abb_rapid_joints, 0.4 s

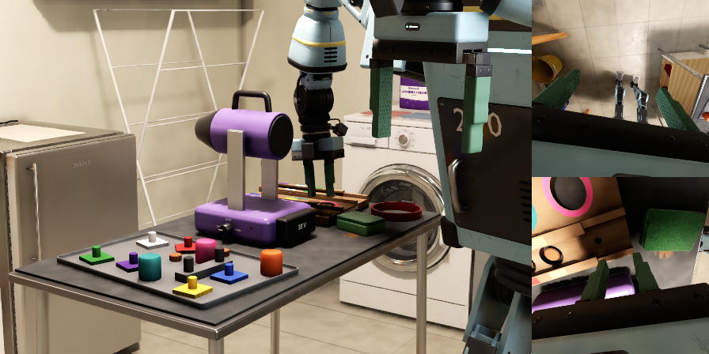R joints 30 127 -110 114 0 19 59, -52 -596 78, -1 13 -99, -34 93 13, 36. L joints 109 33 -68 83 -90 115 -130, 526 215 360, 0 0 -100, 0 -100 0, 110. Torso joints 483. Base. Camera 1165 781 483, -60 -78 -20, -79 61 0
T_ROB_R: MoveAbsJ [29.5,127.0,-109.8,113.8,-0.2,19.4,58.6], vmax, fine, tool0;
T_ROB_R: g_MoveTo 36.1;
T_ROB_L: MoveAbsJ [109.3,33.2,-67.5,82.9,-90.0,114.5,-129.6], vmax, fine, tool0;
T_ROB_L: g_MoveTo 110.0;
Set_torso [483.2];
Set_base [0.0,0.0,0.0];

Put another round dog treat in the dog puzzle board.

T_ROB_R: MoveAbsJ [18.1,126.5,-101.8,131.2,0.8,6.6,62.1], vmax, fine, tool0;
T_ROB_L: MoveAbsJ [109.3,33.1,-67.6,82.9,-90.0,114.5,-129.6], vmax, fine, tool0;
